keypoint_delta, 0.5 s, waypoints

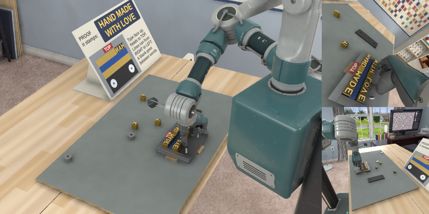R 88 845 1013, 0 100 1, 47 -1 88, 25, tips 15 19 124, 15 75 125, 6 44 74, -10 40 66, -21 39 59. Camera 885, 0 58 82, 100 0 0

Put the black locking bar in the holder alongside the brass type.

R511487513503501505498500498t500501500i500500500m500500499r500500500l500500500
